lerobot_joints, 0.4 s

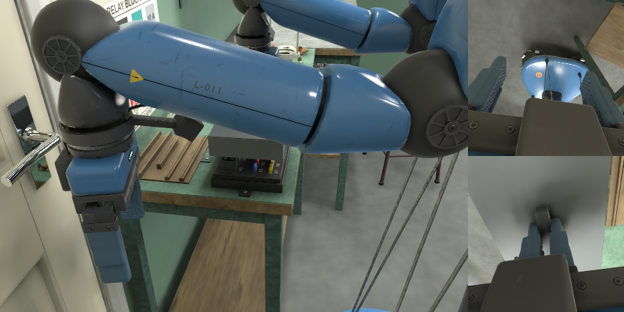R joints 6 -9 119 0 -109 -81, 369 -247 953, 0 0 -100, 97 -26 0, 14. L joints -5 21 87 0 -109 5, 558 171 988, 0 0 -100, 0 -100 0, 94. Torso joints 805. Base. Camera 438 538 1303, -2 -86 -51, -100 5 -4
{"right_j1.pos": 6.2, "right_j2.pos": -9.3, "right_j3.pos": 118.8, "right_j4.pos": -0.1, "right_j5.pos": -109.4, "right_j6.pos": -81.3, "right_grip.pos": 14, "left_j1.pos": -5.3, "left_j2.pos": 21.5, "left_j3.pos": 87.1, "left_j4.pos": 0.0, "left_j5.pos": -108.6, "left_j6.pos": 5.3, "left_grip.pos": 100, "t1.pos": 805.0, "forward.pos": 0.0, "left.pos": 0.0, "turn_left.pos": 0.0}

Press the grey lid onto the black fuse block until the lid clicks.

{"right_j1.pos": 6.2, "right_j2.pos": -9.6, "right_j3.pos": 117.1, "right_j4.pos": 0.0, "right_j5.pos": -107.4, "right_j6.pos": -81.2, "right_grip.pos": 0, "left_j1.pos": -5.3, "left_j2.pos": 21.5, "left_j3.pos": 87.1, "left_j4.pos": 0.0, "left_j5.pos": -108.6, "left_j6.pos": 5.3, "left_grip.pos": 100, "t1.pos": 805.0, "forward.pos": 0.0, "left.pos": 0.1, "turn_left.pos": 0.0}
